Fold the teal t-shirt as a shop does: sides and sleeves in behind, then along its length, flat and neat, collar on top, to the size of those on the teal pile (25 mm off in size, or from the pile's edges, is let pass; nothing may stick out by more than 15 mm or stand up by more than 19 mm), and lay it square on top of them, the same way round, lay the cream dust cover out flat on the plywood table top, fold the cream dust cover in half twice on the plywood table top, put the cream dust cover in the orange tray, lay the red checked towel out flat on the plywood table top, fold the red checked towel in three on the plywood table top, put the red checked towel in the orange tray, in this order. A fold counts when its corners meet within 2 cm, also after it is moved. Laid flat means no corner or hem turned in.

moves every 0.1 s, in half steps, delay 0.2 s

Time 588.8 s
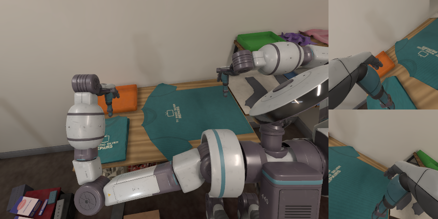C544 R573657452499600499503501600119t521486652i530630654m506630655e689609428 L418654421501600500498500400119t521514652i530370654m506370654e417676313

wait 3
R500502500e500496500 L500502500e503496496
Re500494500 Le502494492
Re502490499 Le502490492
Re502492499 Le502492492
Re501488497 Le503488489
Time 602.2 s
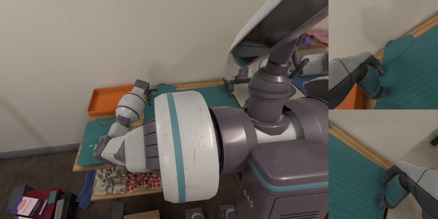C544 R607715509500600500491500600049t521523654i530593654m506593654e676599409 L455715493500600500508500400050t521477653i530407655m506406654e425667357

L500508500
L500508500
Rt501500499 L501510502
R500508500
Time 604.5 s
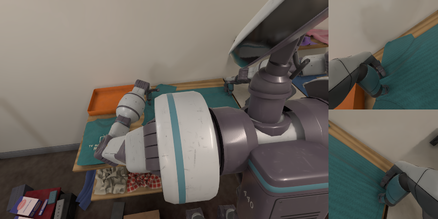C544 R607714509500600500491500600020t522534653i530575655m506576654e676600408 L456715493500600499508499400029t521469653i530419655m506421654e426667357

Rt500507499 Lt500494500i500505500m500505500
Ri500494500m500495500 Lt500494500i500505500m500505500
Rt500505500i500495500m500495500 Lt500493500i500505500m500505500
Rt499505500i500495500m500495500 Lt500493500i500506500m500505500
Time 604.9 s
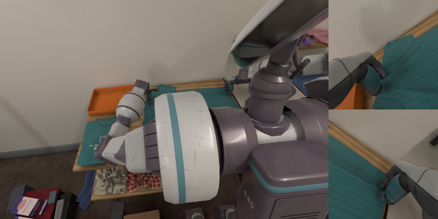C544 R607715509500600500491500600009t522539653i530569654m506570654e676600409 L456715493500600499508499400018t521464654i530425655m506427655e426667357

Rt499505500i500493499m500495500 Lt500492499i500506500m500506500
R500510500t499507500m500495500 Lt500491499i500506500m500506500
Rt500502500m500495500 Lt500492499i500506499m500506499
Rt501518495i499488496m500495498 Lt500493499i500507499m500506499
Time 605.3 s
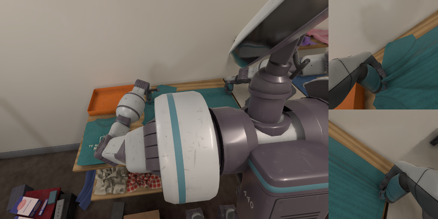C544 R607714509500600500491500600003t522541654i530564655m506565655e676600409 L456715493500600499508499400006t521458654i530432655m506433655e426667357

R502510499t503533487i498479491m501490494 Lt501491497i500506498m500504498
Rt505544480i498472486m501487492 Lt502476491i499515494m500508496
Lt504463484i498524489m501512494
R500508500 L498510501t505459481i498526487m501513493
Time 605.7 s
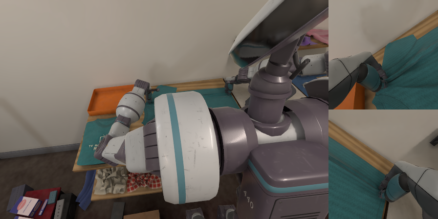C544 R607714509500600500491500600000t522542654i531562655m506563654e675600409 L456715493500600499508499400000t521456654i530435655m506437655e426667357

hold
Li498526487
Li498527487
hold
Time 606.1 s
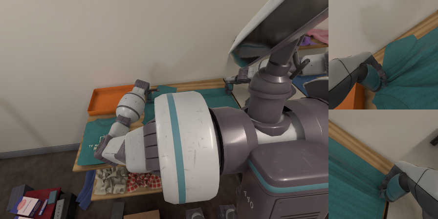C544 R607715509500600500491500600000t522543654i530562655m505562654e675600409 L456715493500600499508499400000t522454653i530436655m504441653e426667357

hold
L500510500498500501500
hold
R502502499 L497504499
R502494499 L499496498
R502484499 L499484498501500502500
R502472499500502500500 L499470498
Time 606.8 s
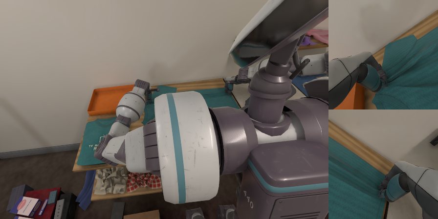C544 R607714508500600500491500600000t522543654i530563655m505562654e676599408 L456715493500600498508498400000t522454654i530436655m504441653e425667357

R501462497 L498460497503500501500
R502458495 L497456495
R501458493503500501500e515476489 L499456494503500501500
R498458492e516476488 L497456495503500501500
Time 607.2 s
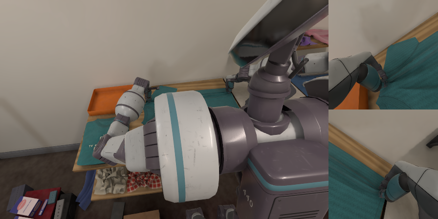C544 R607708508500600500492500600000t522543654i530562655m505562654e678596407 L455709493500600500508500400000t522454653i530436655m504441653e423665357

R499456494504500500500e516478488 L498458492504500500500
R498458492504500500500e517482486 L496458493
R498456492e517482486 L498456492504500500500
R498454492503500501500e515480487 L497452495
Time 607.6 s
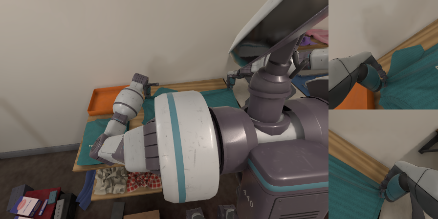C544 R607699507500600503492497600000t522543654i530563655m505562654e682592404 L455700491499600503508503400000t522454653i530436655m504441653e421663356

R499460489503500501500e515484487 L497460490503500501500
R495456491505500502500e515482487 L496456493504500500500
R495458491 L496460493504500500500
R497466490503500501500 L498468492
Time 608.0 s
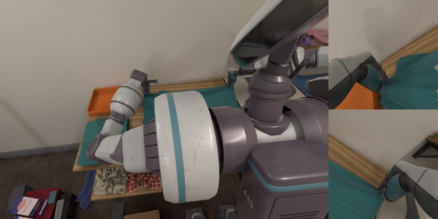C544 R606690505500600506492494600000t522543654i530563655m505562654e685588401 L454690490499600506508506401000t522454653i530436655m504441653e418661355

R497472495 L497474495503500501500
R498482497502500499500 L498482497
R499494498
hold
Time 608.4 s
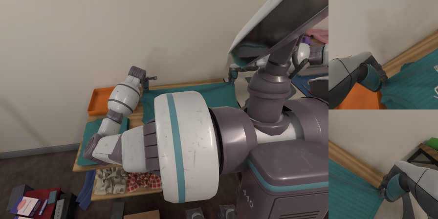C544 R606683504499600508492492599000t522543654i530563655m505562654e687586399 L454684489499600508508508401000t522454653i530436655m504441653e416660354

R500500500
L500500500
hold
hold
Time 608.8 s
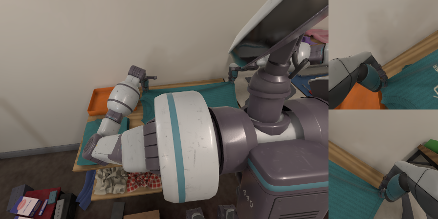C544 R605682504500600508492492599000t522543654i530563655m505562654e687586399 L454683489499600508509508401000t522454653i530436655m504441653e416660354

hold
hold
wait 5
R499492498 L498492497
R497480495503500501500 L497480495503500501500
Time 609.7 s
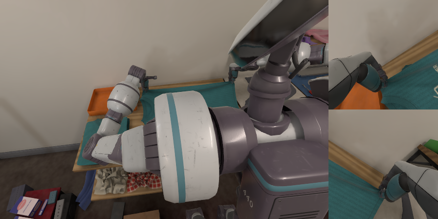C544 R606682504500600508492492599000t522543654i530563655m505562654e687586399 L454683489499600508509508401000t522454653i530436655m504441653e416660354

R496464493505500502500 L494464494504500500500
R496456489505498502500 L495456491505502502500
R494444490505498502500e513478486 L494444490507502501500
R491438489507500501500e513474486 L492438491507500501500
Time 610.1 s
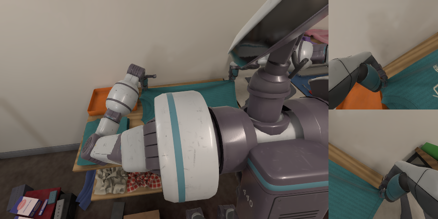C544 R605676503499599511492489599000t522543654i530563655m505562654e690584397 L453677488499599511508511401000t522454653i530436655m504441653e414658354

R492434491507500501500e514476483 L491434491507500501500
R492436493507500501500e512480484 L492436493507500501500
R493434495507500501500e509480488 L493434495507500501500
R495436496507500501500e511480487 L495436496507500501500
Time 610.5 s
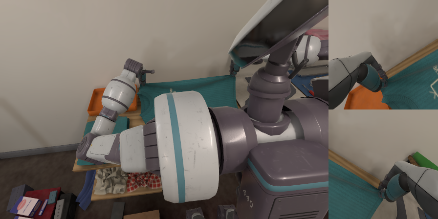C544 R603663501498599516492484598000t522543654i530563655m505562654e692580394 L451664487498599516508516402000t522454653i530436655m504441653e411654353

R495438496507500501500e509482488 L496436497507500501500
R496432500507500501500 L496432500509500500500
R496434500507500501500 L496432500507500501500t505460482
R497434504507500501500 L496436500507500501500
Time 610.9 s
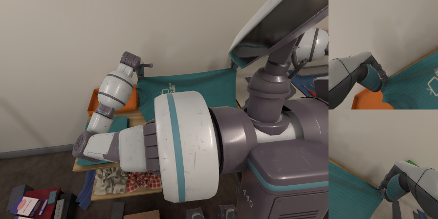C544 R602650500498598521492478597000t522543654i530563655m505562654e694576391 L450650486498598522508522403000t522454653i530435655m504441653e409651354

R497434506507500501500e506478490 L496432505507500501500
R497436506507500501500e502480495 L495434507507500501500t505460481i498529486
R494432510509500500500e502478495 L494434510509500500500m503511494
R497436511509500500500e503480494 L497438511509500500500
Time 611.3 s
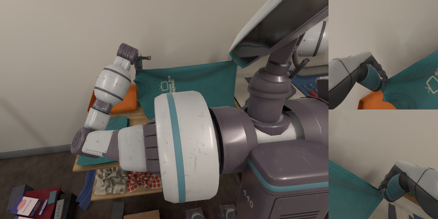C544 R602636502497596527492473596000t522543654i530563655m505562654e695572389 L449637487498596527508527404000t522453654i530435656m504441653e407647357

R496432514510500501500 L496432514510500501500
R499436514507500501500 L496436514508500502500
R498438517507500501500 L497436515507500501500
R496434518509500500500 L498434517509500500500
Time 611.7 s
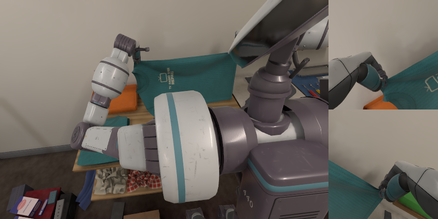C544 R601623504497595532492468594000t522543654i530563655m505562654e696569388 L448624490497595532507533406000t522453654i530435656m504441653e407643362

R497440515509500500500e497480499 L498438517509500500500
R498440517510500501500e496478500 L498440517508500502500
R498438522508500502500 L497440520508500502500e502472529
R500442525507500501500 L498442524507500501500
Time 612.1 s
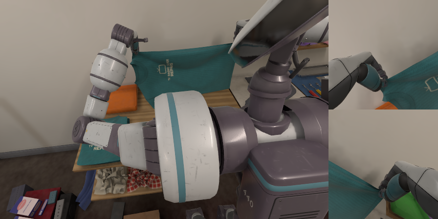C544 R600610508497592538492462592000t522543654i530563655m505562654e695565389 L448611494497593538507538408000t522453654i530435656m504441653e408639367

R499442531507500501500 L496440530507500501500
R497446531507500501500 L497444531507500501500
R497444536507500501500 L497444536507500501500
R498444538506500499500 L497446536507500501500
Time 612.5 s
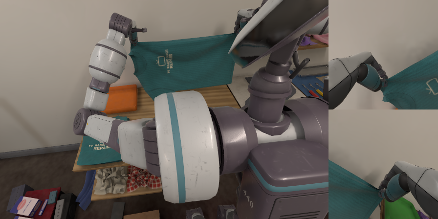C544 R600598514496591542492458590000t522543654i530563655m505562654e693562390 L447599500496591542507542410000t522453654i530435656m504441653e410633374

R497448536506500499500e483480514 L497450536507500501500
R497458531505500502500e483482514 L497458531
R498470524505500502500e489486509 L498466524504500500500
R499478519 L498476517
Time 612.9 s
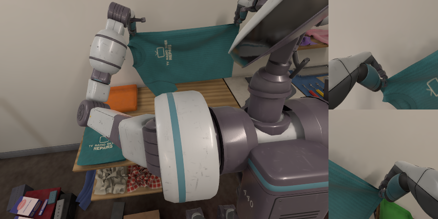C544 R599588521496589545492454589000t522543654i530563655m505562654e689558393 L447589507496589545507545411000t522453654i530435656m504441653e413628382

L499486510
L499496503503500501500
hold
hold
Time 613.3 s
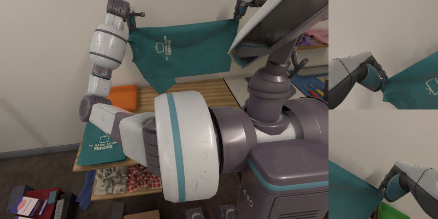C544 R599585524496588547492453588000t522543654i530563655m505562654e688557394 L447586510496588546507547412000t522453654i530435656m504441653e414627384

R500498500
hold
hold
hold
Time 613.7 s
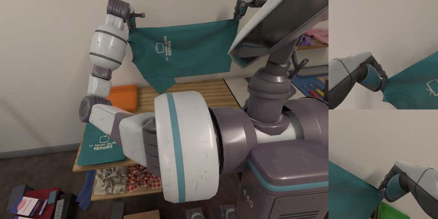C544 R599585524496588547493453588000t522543654i530563655m505562654e688557394 L447586509496588547507547412000t522453654i530435656m504441653e414627384

hold
hold
hold
hold
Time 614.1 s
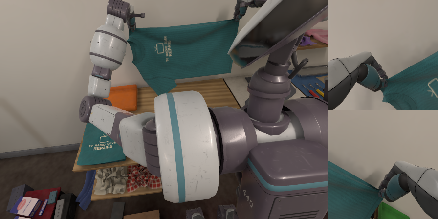C544 R599585524496588547493453588000t522543654i530563655m505562654e688557394 L447586509496588547507547412000t522453654i530435656m504441653e414627384

hold
hold
hold
hold
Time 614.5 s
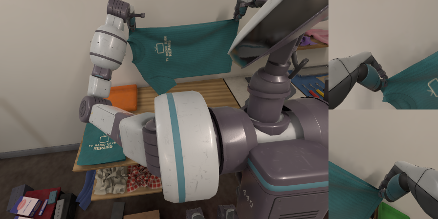C544 R599585524496588547493453588000t522543654i530563655m505562654e688557394 L447586509496588547507547412000t522453654i530435656m504441653e414627384

hold
hold
hold
hold
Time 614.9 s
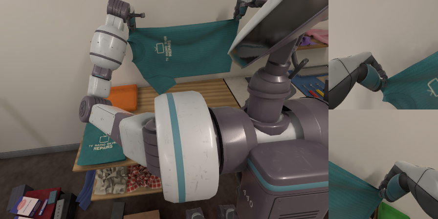C544 R599585524496588547493453588000t522543654i530563655m505562654e688557394 L447586509496588547507547412000t522453654i530435656m504441653e414627384

hold
hold
hold
hold
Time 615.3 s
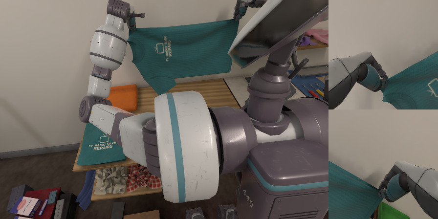C544 R599585524496588547493453588000t522543654i530563655m505562654e688557394 L447586509496588547507547412000t522453654i530435656m504441653e414627384

hold
hold
hold
hold
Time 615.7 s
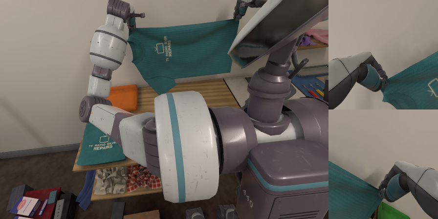C544 R599585524496588547493453588000t522543654i530563655m505562654e688557394 L447586509496588547507547412000t522453654i530435656m504441653e414627384

hold
hold
hold
hold
